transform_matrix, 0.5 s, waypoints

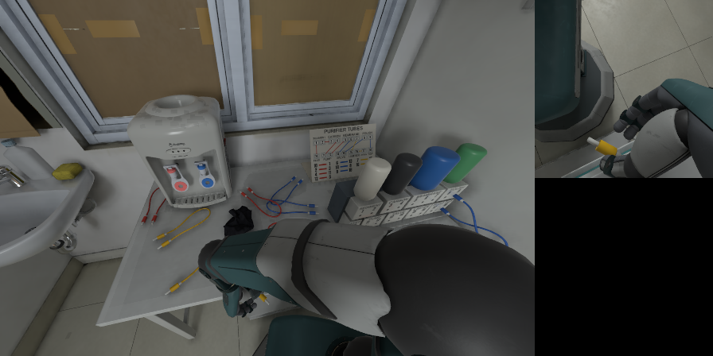R 168 254 792, 40 -55 -74, -63 42 -65, 31, tips 15 24 124, 21 69 125, 4 71 125. Base. Camera 22 190 1397, 73 15 -66, 20 -98 0
matrix: -0.666 -0.630 0.400 0.168 -0.725 0.420 -0.546 0.254 0.176 -0.653 -0.736 0.792; gripper: 0.031; thumb: 0.015 0.024 0.124; index: 0.021 0.069 0.125; middle: 0.004 0.071 0.125
base: 0.000 0.000 0.000

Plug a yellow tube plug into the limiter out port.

matrix: -0.743 -0.578 0.337 0.185 -0.642 0.475 -0.602 0.248 0.188 -0.664 -0.724 0.760; gripper: 0.029; thumb: 0.015 0.025 0.124; middle: 0.004 0.069 0.124
